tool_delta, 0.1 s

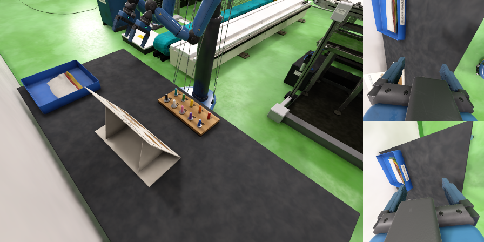R -396 595 1320, -44 79 -42, 57 61 55, 94. L -264 595 1181, -43 80 -42, 58 60 55, 94. Base. Camera 786, 2 75 66, 100 -3 0

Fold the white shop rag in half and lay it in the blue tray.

R500499503499500500500 L500499502500500500500 B501500500
